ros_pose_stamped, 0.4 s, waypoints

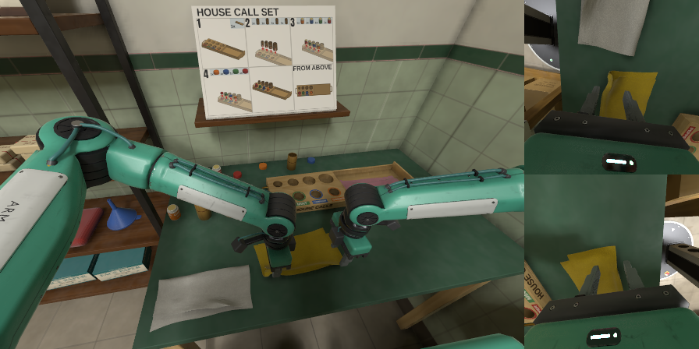R 397 -272 877, 0 0 -100, -100 -2 0, 45. L 395 -83 876, -1 1 -100, 100 3 -1, 45. Base. Head -8 40. Camera 139 -14 1416, 76 -11 -65, -14 -99 0
right_pose: {position: {x: 0.3975, y: -0.2723, z: 0.8769}, orientation: {x: 0.716, y: -0.698, z: 0.000, w: 0.000}}
right_gripper: {position: 0.0453}
left_pose: {position: {x: 0.3946, y: -0.0826, z: 0.8759}, orientation: {x: -0.695, y: -0.719, z: 0.000, w: 0.006}}
left_gripper: {position: 0.0446}
base: {forward: 0.0000, left: 0.0000, turn_left: 0.000}
head: {pan: -0.139, tilt: 0.698}

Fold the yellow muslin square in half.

right_pose: {position: {x: 0.3959, y: -0.2593, z: 0.8457}, orientation: {x: 0.718, y: -0.697, z: -0.003, w: -0.002}}
right_gripper: {position: 0.0413}
left_pose: {position: {x: 0.3939, y: -0.0823, z: 0.8452}, orientation: {x: -0.695, y: -0.719, z: 0.000, w: 0.006}}
left_gripper: {position: 0.0392}
base: {forward: 0.0000, left: 0.0000, turn_left: 0.001}
